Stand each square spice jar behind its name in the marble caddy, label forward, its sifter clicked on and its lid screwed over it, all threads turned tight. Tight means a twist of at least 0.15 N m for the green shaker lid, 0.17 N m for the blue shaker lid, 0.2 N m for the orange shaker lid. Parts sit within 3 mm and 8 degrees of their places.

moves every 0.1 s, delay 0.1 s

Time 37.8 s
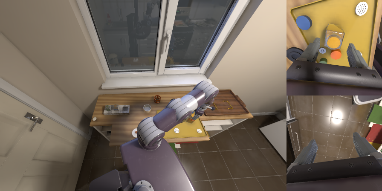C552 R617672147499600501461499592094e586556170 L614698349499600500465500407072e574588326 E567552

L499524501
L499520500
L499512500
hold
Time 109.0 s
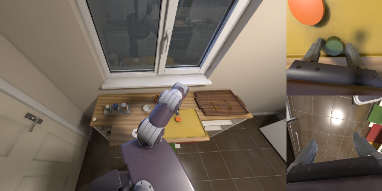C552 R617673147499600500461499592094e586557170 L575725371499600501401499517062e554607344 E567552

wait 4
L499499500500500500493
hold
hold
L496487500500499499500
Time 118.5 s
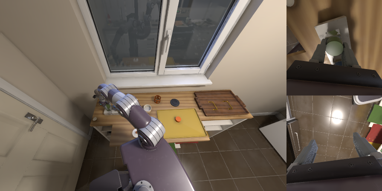C552 R617672147500600501461499592094e587557170 L413705378500600501544500590041e453606340 E567552

L501502500500501500512
hold
L500500500
hold
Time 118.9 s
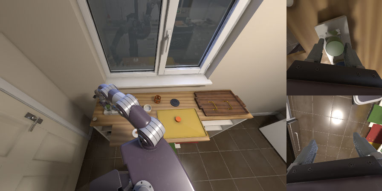C552 R617672147500600501461499592094e587557170 L413705378500600500544500590053e453606340 E567552

L501498499500497500500
L501498500500484500500
L501497501501469500500
L501498501501457500500
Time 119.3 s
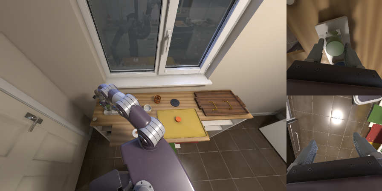C552 R617672147500600500461499592094e587557170 L413705378500600500536500593053e453606340 E567552

L501499500500449499500
L501500500500446499500
L500499500500445499500
L500499500500444499500
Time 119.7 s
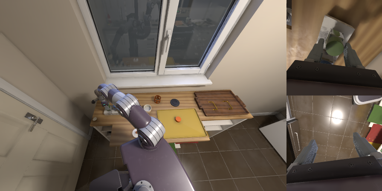C552 R617672147500600500461499592094e587557170 L413705378499600501467499594053e453605340 E567552

L501499500500445499500
L501499500500445499500
L500499500500445499500
L500499500500445499500
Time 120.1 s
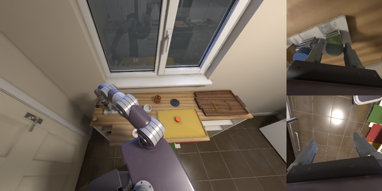C552 R617672147500600500461499592094e587557170 L413705378500600501409499540053e453606340 E567552

L500499500500445499500
Re501500500 L500499500500445499500e502504499
L500499500500445499500
L501499499500445499500
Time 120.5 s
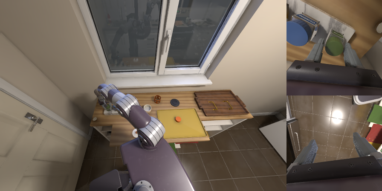C552 R617672147500600500461499592094e587557170 L412705378500600501408500462053e453606339 E567552

L500499499500445500500
L500500499500445500500
L501500499500446499500
L501499499500445499500
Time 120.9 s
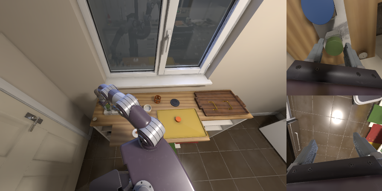C552 R617672147500600500461499592094e587557170 L412705378499600501464500407053e453607339 E567552

L501499499500446499500
L501499499501454499500
L501499499501465500481
L501499499500480500500
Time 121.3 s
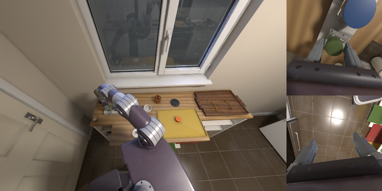C552 R617672147500600500461499592094e587557170 L412705378500600501538501408053e453607339 E567552

hold
hold
L501499500500503500500
L501499500500516500492
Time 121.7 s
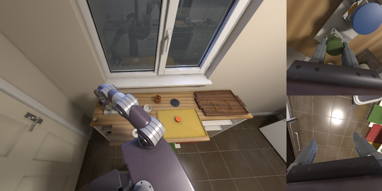C552 R617672147500600500461499592094e587557170 L412705378500600501554501416041e453606339 E567552

L501500500500531501500
L501500500500544501500
L501500500500551501500
L501500501500554501500
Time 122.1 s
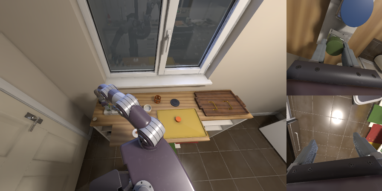C552 R617672147500600500461499592094e587557170 L412705378499600501516501401041e453606339 E567552

L501500501500555501500
L501500501500555501500
L501500501500555501500
L501500500500555501500
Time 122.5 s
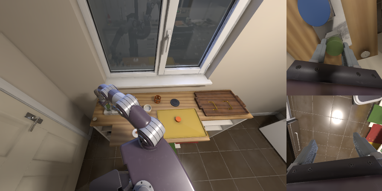C552 R617672147500600501461499592094e587557170 L412705378500600501440501420041e453607340 E567552

L501500500500555501500
L501500500500555501500
L501500500500555502500
L501500500501555502500
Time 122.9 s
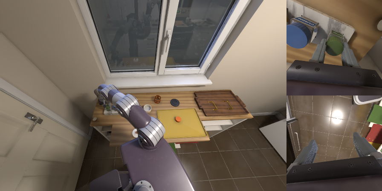C552 R617672147500600500461499592094e587557170 L412705378500600500400500498041e453607340 E567552

L501500500501555501500
L501500500500555501500
L501500500500555501500
L501500500500555501500
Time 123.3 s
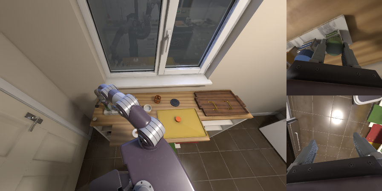C552 R617672147500600501461499592094e587557170 L413705378500600500423500563041e453607340 E567552

L501500500501555501500
L501500500501555501500
L501500500501554501500
L501500500501546501500
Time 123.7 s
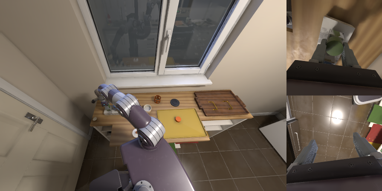C552 R617672147500600501461499592094e587557170 L413705378500600500492500600041e453606340 E567552

L501500500501537500500
L501500499500521500500
L500499500500509500500
hold
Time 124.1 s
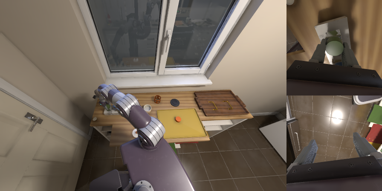C552 R617672147500600500461499592094e587557170 L413705378500600500542500591041e453606340 E567552

hold
hold
hold
L501499499501501500515
hold
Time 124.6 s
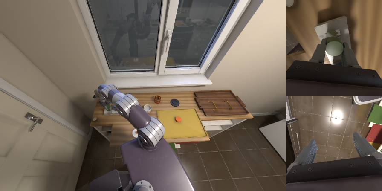C552 R617672147500600500461499592094e587557170 L413705378500600500543500590041e453606339 E567552

hold
L501499500
hold
hold
L501486500
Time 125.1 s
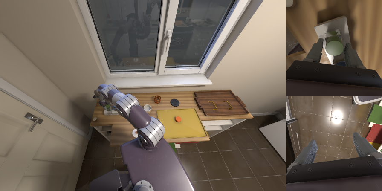C552 R617672147500600500461499592094e587557170 L413705378500600501544499590056e453606339 E567552

L503472499
L508460498500499500500
L517457497499497500500
L533463496499494500500
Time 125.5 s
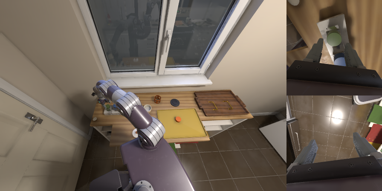C552 R617672147500600500461500592094e587557170 L415693377499600501543499590056e454597338 E567552

L547475494500491500516
L557491492500489499500
L562503491499489499500
L563509491499488499500
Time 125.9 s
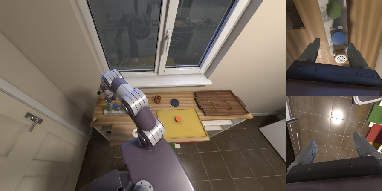C552 R617672147500600500461500592094e587557170 L434686374499600502531499595072e464579337 E567552

L563510492499488499500
L563511491500488499500
L562511491500489499500
L562511491500489499500
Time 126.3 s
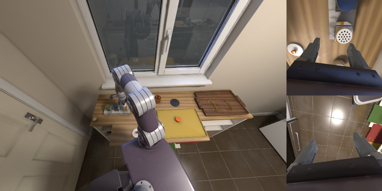C552 R617672147500600500461500592094e587557170 L460690371498600501514499599072e477574339 E567552

L563511491500488499500
L563511491500488499500
L563511491500488498500
Re501500500 L563511491500488498500e540506504
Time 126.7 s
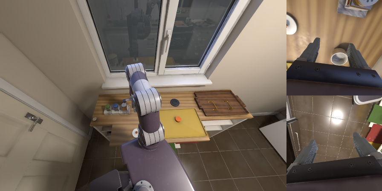C552 R617672147500600500461499592094e587557170 L486695367498600501498499600072e491573342 E567552

L562511491500488499500e542507503
Re501500500 L562511491500489499500e544509502
L562511491500489499500
L563511491500488498500
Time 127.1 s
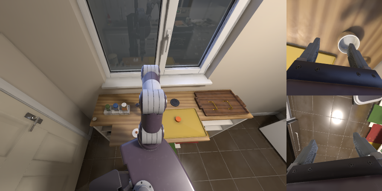C552 R617672147500600500461499592094e587556170 L512700363498600501481499598072e509575344 E567552

L563511492500488498500
L563512491500488498500
L563512491500489499500
L562511490500489499500
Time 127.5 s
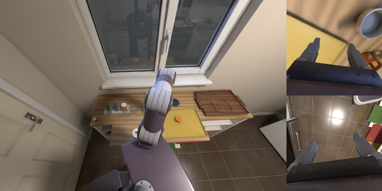C552 R617672147500600500461499592094e586556170 L538705360498600501464498593072e529580342 E567552

L562511490500488498500
L562511491500488498500
L562511490499488498500
L562511491499489498500
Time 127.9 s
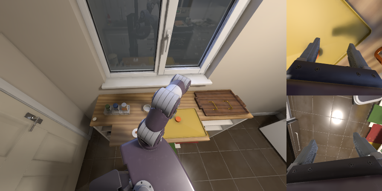C552 R617672147499600500461499592094e586556170 L563709356498600501449498586072e546586337 E567552

L558511492500490498500
L544512493500492498500
L529511495500494498500
L514507498
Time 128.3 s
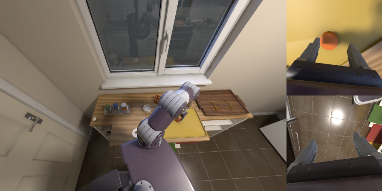C552 R617672147499600500461499592094e586556170 L584715353499600501438498578072e559595332 E567552

L504502499500499499500
L500500500
hold
L499501500
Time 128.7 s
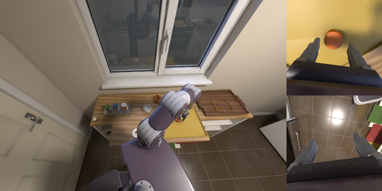C552 R617672147499600501461499592094e586556170 L587716352499600501436499577072e562597331 E567552

L499508499
L499517498
L499520498
L499517499
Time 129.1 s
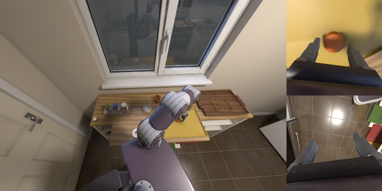C552 R617672147499600501461499592094e586556170 L587721352499600501436499577072e562601332 E567552

L499510500
L498503500
hold
L499499500500500500474
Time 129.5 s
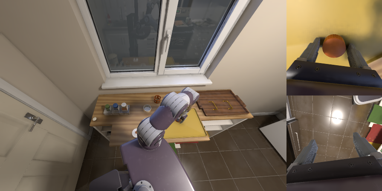C552 R617672147499600501461499592094e586556170 L587724352499600501436499577072e563605332 E567552

hold
hold
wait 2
L498499500500500500492
hold
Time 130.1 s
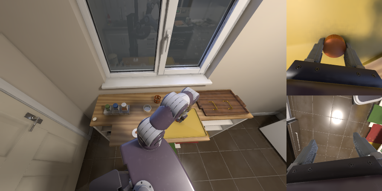C552 R617672147499600501461499592094e586556170 L587724352499600501437499577053e563605332 E567552

hold
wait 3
L498500500
hold
hold
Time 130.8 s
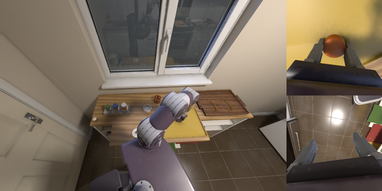C552 R617672147499600501461499592094e586556170 L586724352499600501437499577053e563605332 E567552

hold
L494488501500496500500
L486477502500490500500
L469476506500478499500
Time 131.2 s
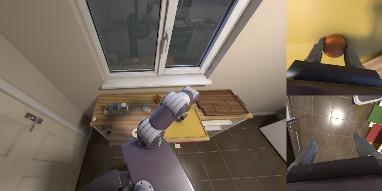C552 R617672147499600500461499592094e586556170 L585721352500600501433499575053e562603332 E567552

L451481509500465500500
L441484512500457500500
L438484512500455500500
L438485512500454501500
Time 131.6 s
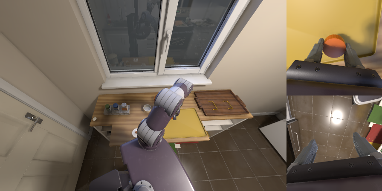C552 R617672147499600501461499592094e586556170 L565714356501600501405500532053e551592337 E567552

L438485512500454501500
L437484512500454500500
L437484512500454500500
L436484512499454501500
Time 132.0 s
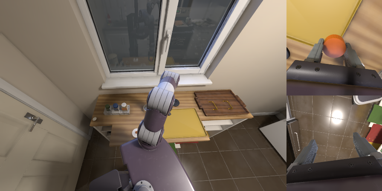C552 R617672147499600501461499592094e586556170 L540707361501600501406501467053e534584342 E567552

L436484512500454501500
L436484512500453501500
L437484512500454501500
L437484512500454501500
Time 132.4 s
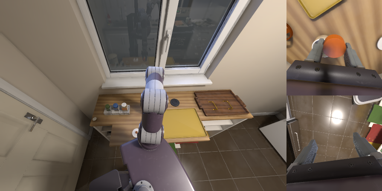C552 R617672147499600501461499592094e587556170 L514701366500600501447501415053e514578344 E567552

L437485511500454500500
L437484512500454500500
L437484512500454501500
L437484512500454501500
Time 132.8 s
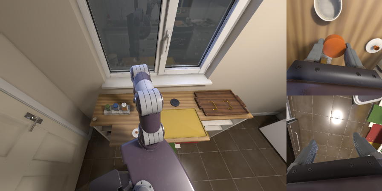C552 R617672147499600501461499592094e587556170 L488694371501600501512501401053e497574343 E567552

L438485512500454501500
L440485512500455501500
L444487511500458501500
L458494508500469500500
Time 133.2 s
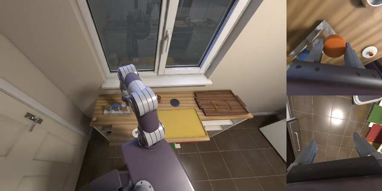C552 R617672147500600501461499592094e587556170 L461688377500600501575501434053e480574340 E567552

L473501505500481500500
L487503502500491501500
hold
hold
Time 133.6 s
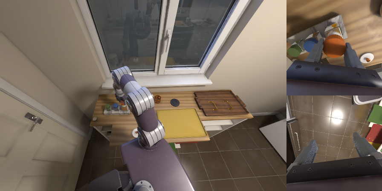C552 R617672147500600501461499592094e587556169 L454688378500600501586500448053e476577341 E567552

hold
L500499500
hold
L500504500500499500500
L501512500
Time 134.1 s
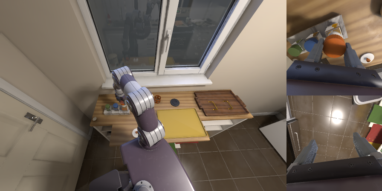C552 R617672147500600500461499592094e587556170 L453688378500600501585501448053e476577341 E567552

L501515500500492500500
L501512500500478500500
L501509500500465500500
L501508499500457500500
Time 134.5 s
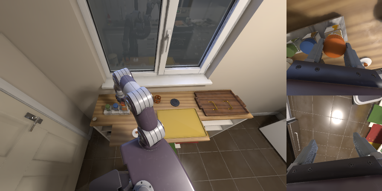C552 R617672147500600500461499592094e587556169 L454693378500600500593500462053e475581342 E567552

L501507499501459500500
L501507500501467500500
L501508501500479500500
L500507501500491500500
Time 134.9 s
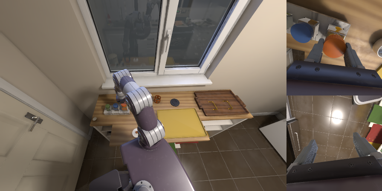C552 R617672147500600501461499592094e587556170 L454697378500600501598500517053e475583344 E567552

L500505500
L500502499
hold
hold
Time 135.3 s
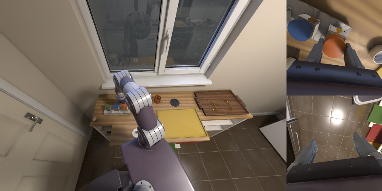C552 R617672147500600501461499592094e587556170 L454698379499600501597500525053e474585344 E567552

hold
L500501500500517500500
L500501500500535501500
L499501500500548501500
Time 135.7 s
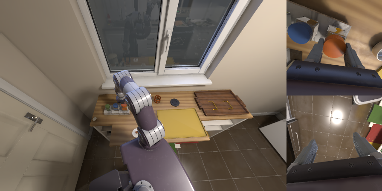C552 R617672147500600501461499592094e587556170 L454698379500600501600500510053e474585344 E567552

L499501500500555501500
L499501500500558501500
L499501500500559502500
L499501500500559502500
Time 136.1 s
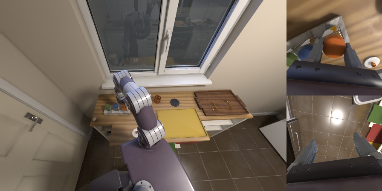C552 R617672147500600501461499592094e587556170 L454699379500600501577500436053e474585344 E567552

L499501500500559502500
L499502501500560501500
L499502501500559501500
L500502501501560501500
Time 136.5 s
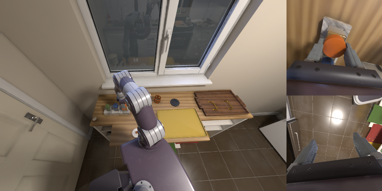C552 R617672147500600501461499592094e587556170 L453699379500600500502500400053e474585344 E567552

L500501501501559501500
L500501501501559501500
L500502501500559501500
L500502501500559501500
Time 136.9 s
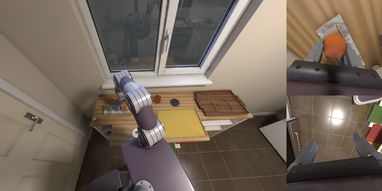C552 R617672147500600501461499592094e587556170 L454699379500600501426500433053e474585344 E567552

L500501500500559501500
L500501500501560501500
L500501500500560501500
L500501499500559501500
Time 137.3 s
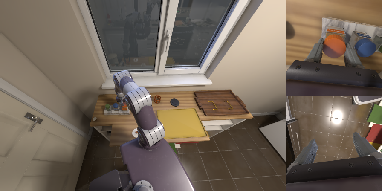C552 R617672147500600500461499592094e587556170 L454699379500600501401500513053e474585344 E567552

L500501499500559501500
L500501499500559502500
L500501499500559502500
L500501499500559502500
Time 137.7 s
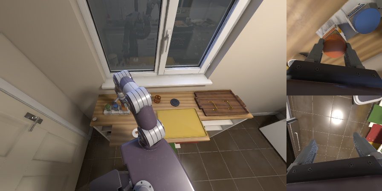C552 R617672147500600500461499592094e587556170 L454699379500600501444500583053e474585344 E567552

L500502499500559501500
L499502499501559501500
L499501499501559501500
L499501499501550501500
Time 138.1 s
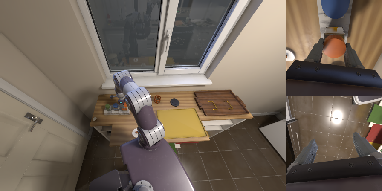C552 R617672147500600501461499592094e587556170 L454699379500600501526499597053e474585345 E567552

L499501500500539501500
L500501500500523501500
hold
hold
